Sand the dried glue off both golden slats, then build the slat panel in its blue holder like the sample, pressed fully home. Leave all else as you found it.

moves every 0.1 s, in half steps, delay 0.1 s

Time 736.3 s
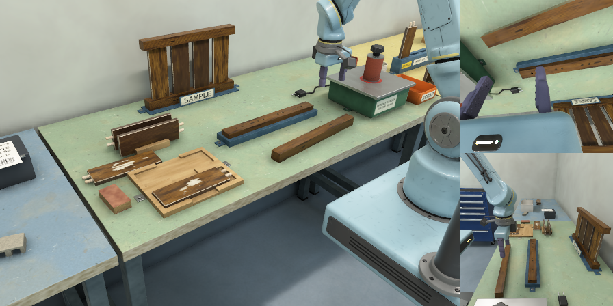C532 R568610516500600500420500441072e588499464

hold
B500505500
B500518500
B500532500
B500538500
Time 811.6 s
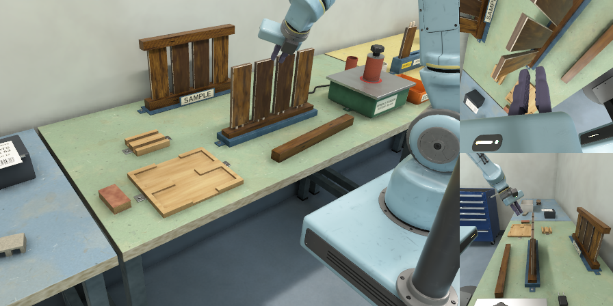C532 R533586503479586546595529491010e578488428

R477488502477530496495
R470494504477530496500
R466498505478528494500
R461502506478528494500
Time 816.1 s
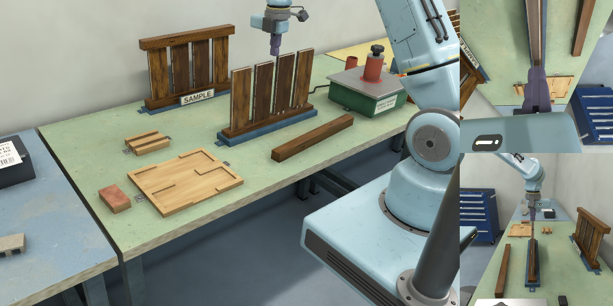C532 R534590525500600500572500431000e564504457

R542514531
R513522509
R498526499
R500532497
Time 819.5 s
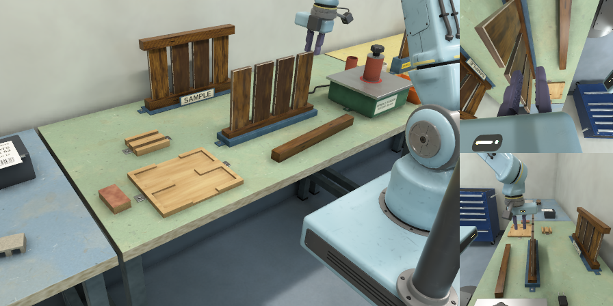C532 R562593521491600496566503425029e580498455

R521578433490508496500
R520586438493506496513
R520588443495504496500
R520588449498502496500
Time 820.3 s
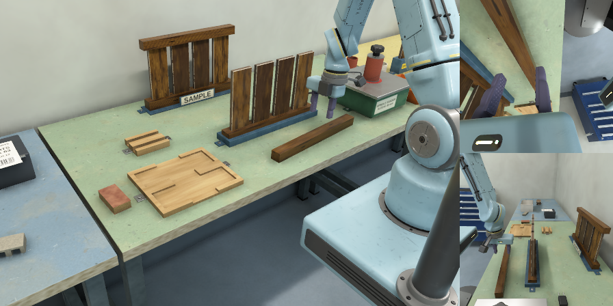C532 R570628498497600491562495422048e577505465

R505528494514492496500
hold
hold
hold
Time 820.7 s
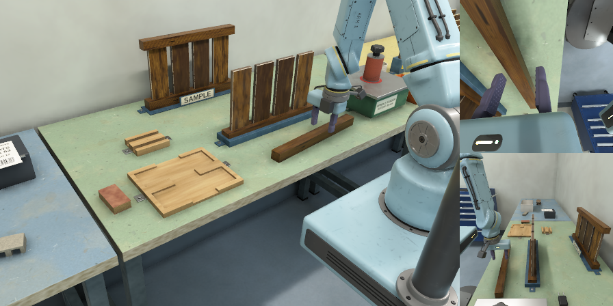C532 R572635496499600500566500425048e576507467

R491512508500500497500
R483524517
R483534517
R491538511
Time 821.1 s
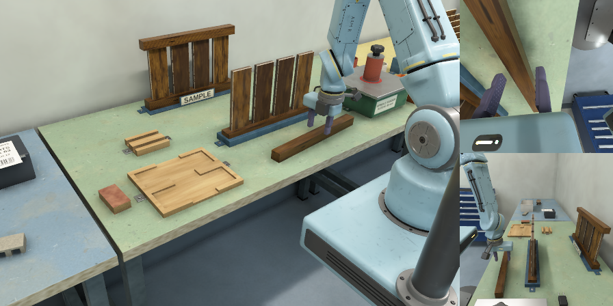C532 R569640499501600500566499425048e572512471

R493538505
R497532503501500498484
R495518506
R491506511
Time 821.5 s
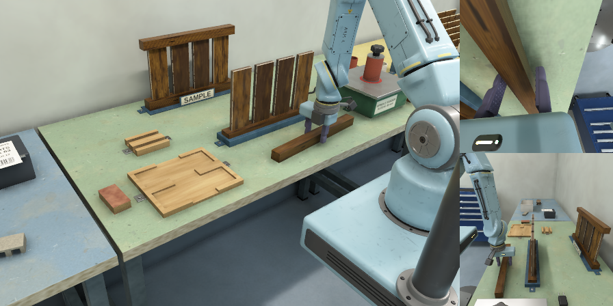C532 R568646500501600500566499425035e570517476

R493500508
hold
R499500502
R499500502502500501468
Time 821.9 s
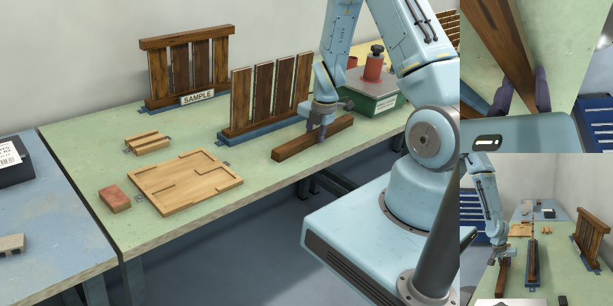C532 R567646501501600500566499425032e570517476

hold
hold
hold
hold
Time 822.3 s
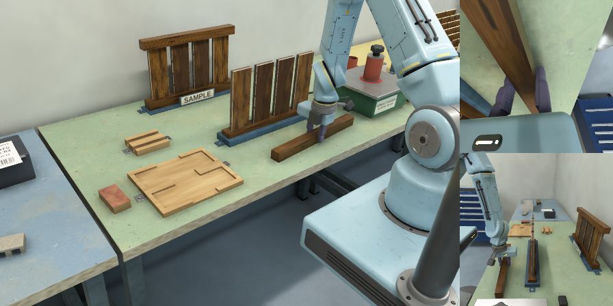C532 R567646501501600501566500425030e570517476

hold
R500486500
R500468500e495478475
R494438500500502500500
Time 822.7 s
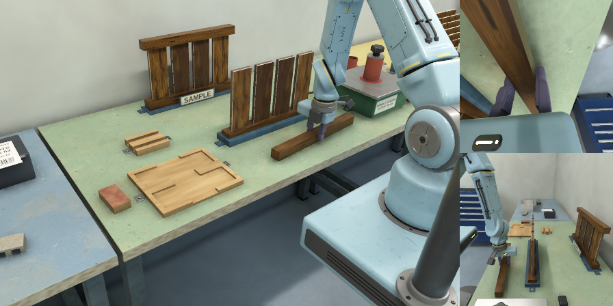C532 R567644501501600501566500425029e570516475

R485412503499504502500
R475402505
R469406505500504500500
R464406508
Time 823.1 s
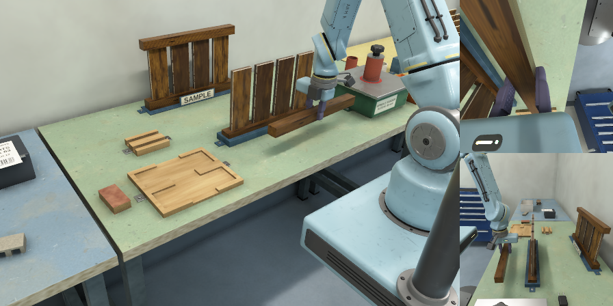C532 R563626502500600500564500423029e570506462

R462408510498504499500e494466439
R460410513e496474449
R457410513500504500500e502478454
R460416513e505482464
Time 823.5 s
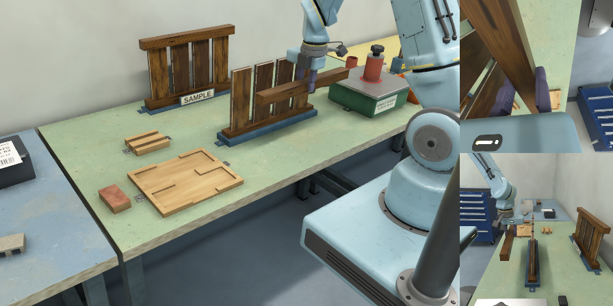C532 R554605504501600500562499422029e569498449

R461426514499502502500e503488476
R467440517499504502500
R476454516
R485476511500502500500
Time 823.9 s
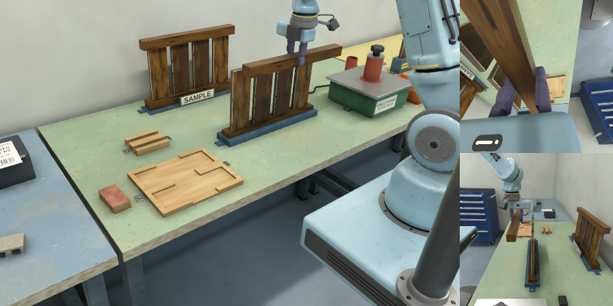C532 R547590507500600500560500420029e570495443

hold
hold
hold
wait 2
R483502522
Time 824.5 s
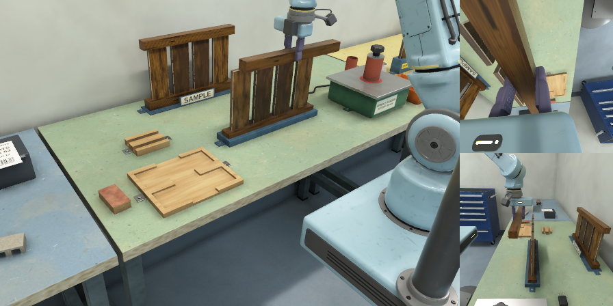C532 R546588508500600499559499420029e569495443

R465506546503500500500
R457510558
R461508551
R475512532
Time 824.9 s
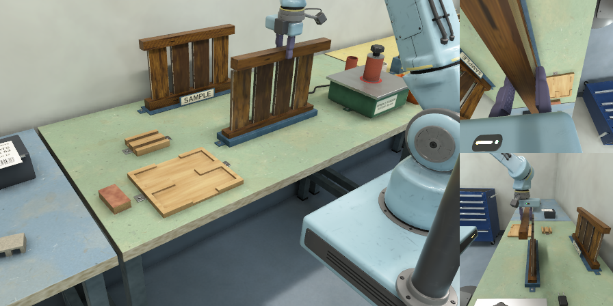C532 R539590518501600500559500420029e563501451

R487518515
R496516505
R500514503
R500516500
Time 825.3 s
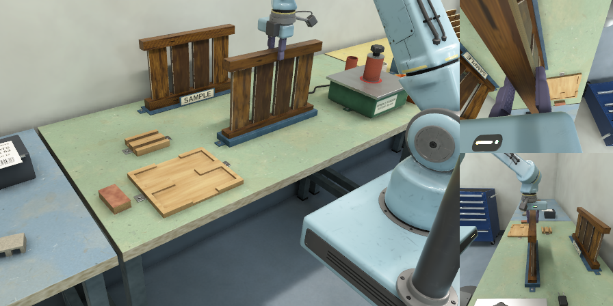C532 R536593521500600501559500420029e561504454

R501518498
hold
hold
R500504500
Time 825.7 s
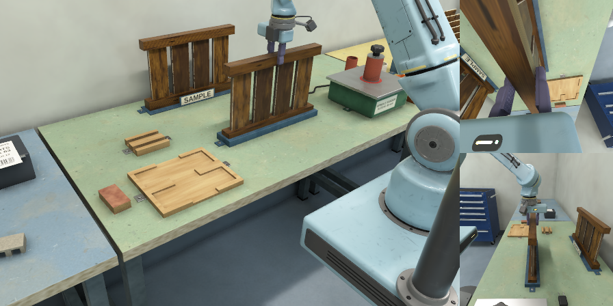C532 R536596521500600501559501420030e561504454

hold
hold
R500512500
R500518500
hold
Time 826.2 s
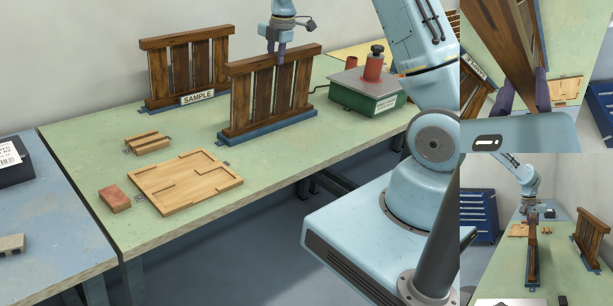C532 R536596521500600502559501420029e561504454

hold
R500508500
R500500500497500497514
R500498500
hold
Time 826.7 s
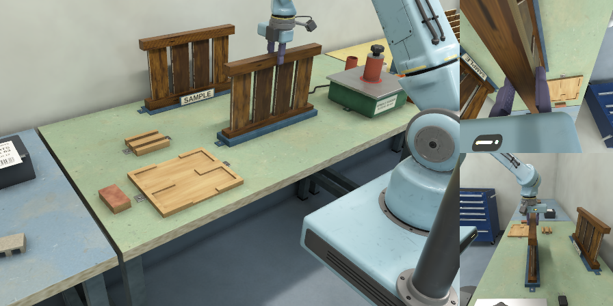C532 R536596521500600501560500420032e561504454

hold
R501496498
R503478497
R505458494500500500505
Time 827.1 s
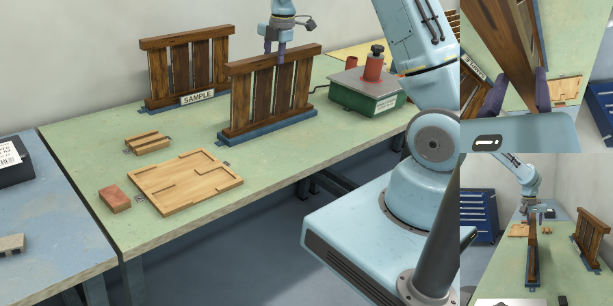C532 R536595521501600500559500420044e561504454

R510448485
R518446476500500500512e520472462
R528450461
R536454449500500500517
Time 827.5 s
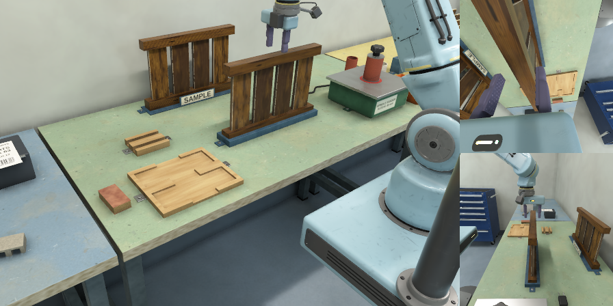C532 R538585518501600501559500420055e565499448

R543458444
R540462447
R523476467
R508492488
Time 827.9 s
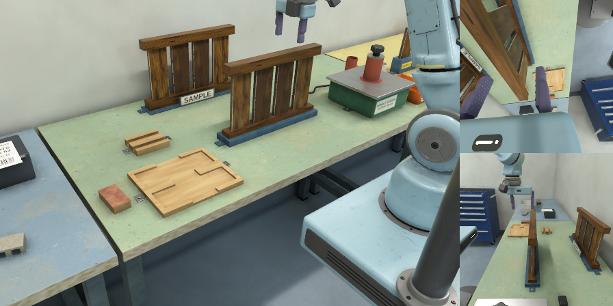C532 R548574506500600501559501420072e575490435

hold
hold
hold
hold
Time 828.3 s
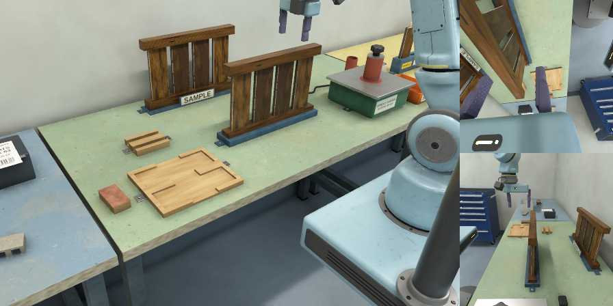C532 R548574505501600501559500420072e575490435

hold
hold
hold
hold
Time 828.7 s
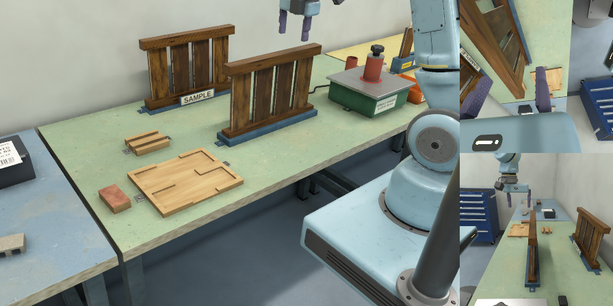C532 R548574505501600501559500420072e575490435

hold
hold
hold
hold
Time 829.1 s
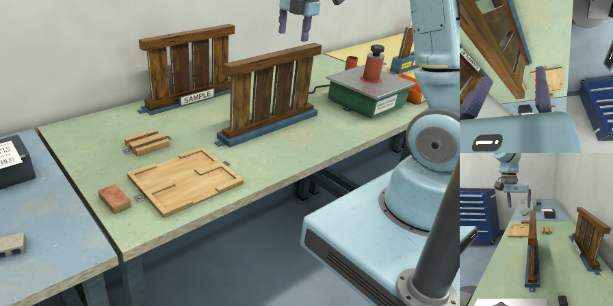C532 R548574505501600501559500420072e575490435

done
